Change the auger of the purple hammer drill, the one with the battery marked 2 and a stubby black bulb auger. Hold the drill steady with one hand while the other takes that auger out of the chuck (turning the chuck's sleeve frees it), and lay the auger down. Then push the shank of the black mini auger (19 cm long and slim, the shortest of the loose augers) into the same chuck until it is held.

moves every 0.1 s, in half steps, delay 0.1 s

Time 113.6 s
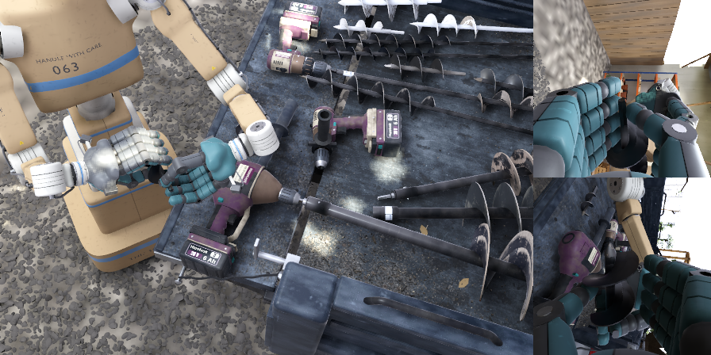C560 R432823449585531543527405514064t500451681i543541684m514541684r486541684l457541684e336858467 L444828435412521458480402492004t500518679i543488683m514488683r486488683l457488683e475847534

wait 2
R498498502
Rt500502499
R498498500
hold
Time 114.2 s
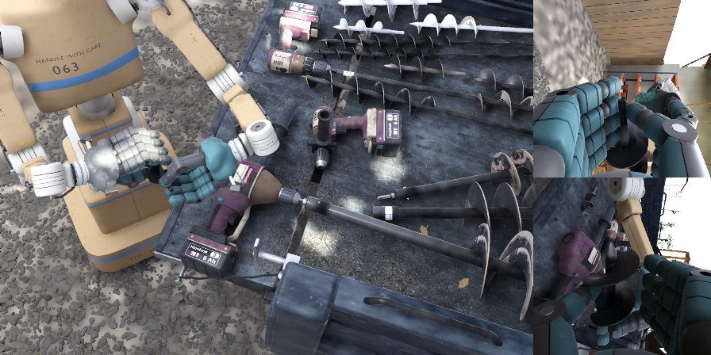C560 R432823449585531543527405514061t500455680i543541684m514541684r486541684l457541684e337858467 L444829435412521458480402492004t500518679i543488683m514488683r486488683l457488683e475847534

hold
hold
L504498506
L513502511
L525506517
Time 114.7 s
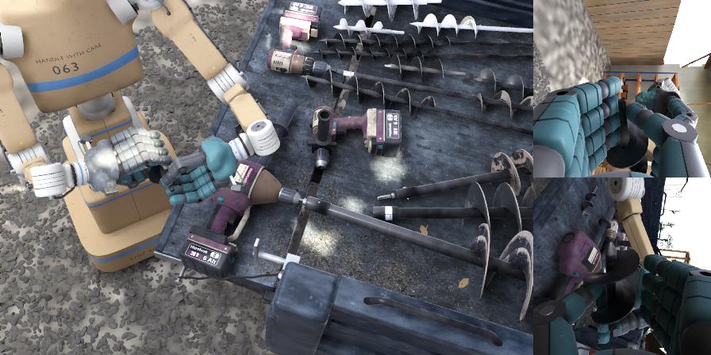C560 R432823449585531543527405514060t500456680i543541684m514541684r486541684l457541684e337858467 L445829436412521458480402492004t500518679i543488683m514488683r486488683l457488683e475847534

L533508520
L543512524
L550516531502498498500
R496498502 L560518545511498491500
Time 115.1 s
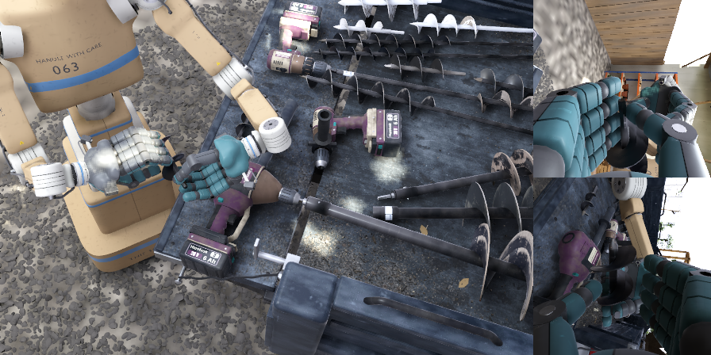C560 R433823449585531543527405514060t500456680i543541684m514541684r486541684l457541684e337858467 L456833441412522458480402492004t500518679i543488683m514488683r486488683l457488683e481845541

L565518559519498483500
L567514568521496481500
L564514571521492481500
L560512575519490481500
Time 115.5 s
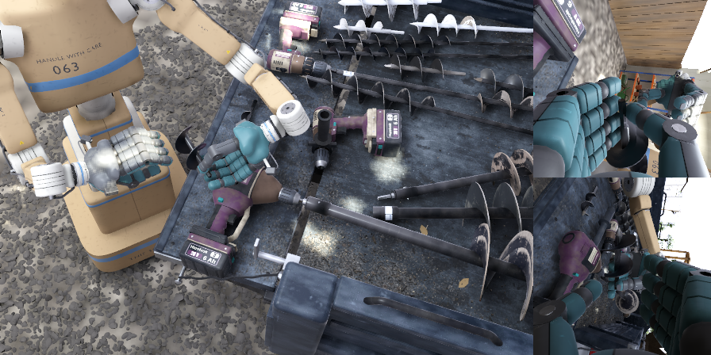C560 R432823449585531543527405514060t500456680i543541684m514541684r486541684l457541684e336858467 L471837455418539458467408478004t500518679i543488683m514488683r486488683l457488683e490838553

L556510579515490483500
L552508583515490483500
L548508587515490483500
L541510588517490485500
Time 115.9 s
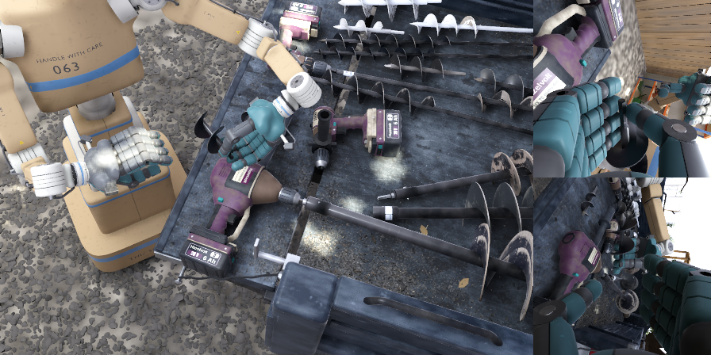C560 R432823449585531543527405514060t500456680i543541684m514541684r486541684l457541684e336858467 L482840470427553457458415466004t500518679i543488683m514488683r486488683l457488683e496832568

L535512590519490485500
L529514594521492483500
L525514595523492483500
L523518595525492483500
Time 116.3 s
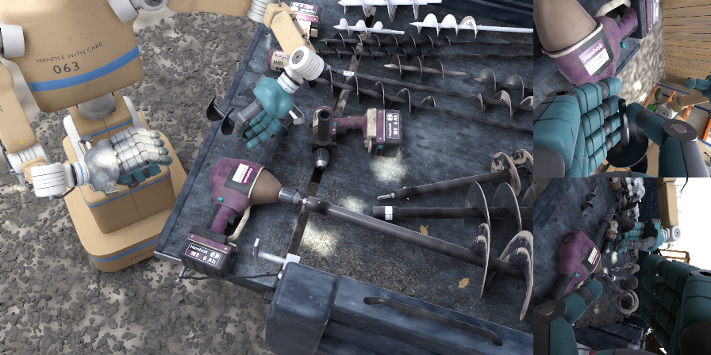C560 R432823449585531543527405514060t500456680i543541684m514541684r486541684l457541684e336858467 L491845493439569461451429450004t500518679i543488683m514488683r486488683l457488683e501811595

L519520595527492483500t500486495m500511496l500511496
L517522595531494484500
L515522597533494484500
L517524593533494482500
